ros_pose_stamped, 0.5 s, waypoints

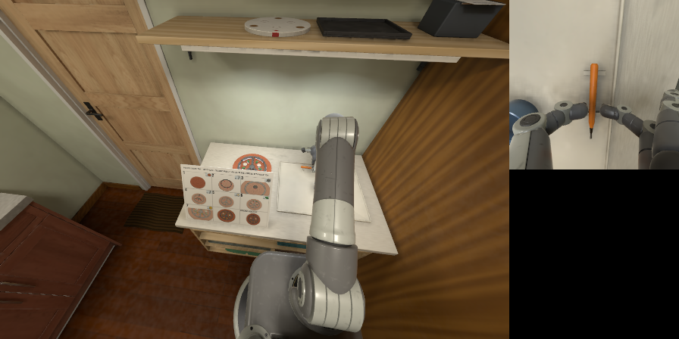R 734 -131 896, 5 0 -100, 100 -6 5, 18, tips 0 -22 158, 30 119 162, 0 19 160, -30 125 157. Base. Camera 16 164 1703, 63 6 -77, 10 -100 0
pose: {position: {x: 0.7342, y: -0.1314, z: 0.8964}, orientation: {x: 0.729, y: 0.684, z: 0.018, w: 0.017}}
gripper: {position: 0.0178}
thumb: {thumb_x: 0.0000, thumb_y: -0.0218, thumb_z: 0.1577}
index: {index_x: 0.0303, index_y: 0.1193, index_z: 0.1618}
middle: {middle_x: 0.0000, middle_y: 0.0193, middle_z: 0.1601}
ring: {ring_x: -0.0303, ring_y: 0.1246, ring_z: 0.1572}
base: {forward: 0.0000, left: 0.0000, turn_left: 0.000}

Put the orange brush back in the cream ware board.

pose: {position: {x: 0.7334, y: -0.1316, z: 0.8780}, orientation: {x: 0.729, y: 0.684, z: 0.019, w: 0.019}}
gripper: {position: 0.0179}
thumb: {thumb_x: 0.0000, thumb_y: -0.0217, thumb_z: 0.1578}
index: {index_x: 0.0303, index_y: 0.1215, index_z: 0.1594}
middle: {middle_x: 0.0000, middle_y: 0.0194, middle_z: 0.1602}
ring: {ring_x: -0.0303, ring_y: 0.1249, ring_z: 0.1570}
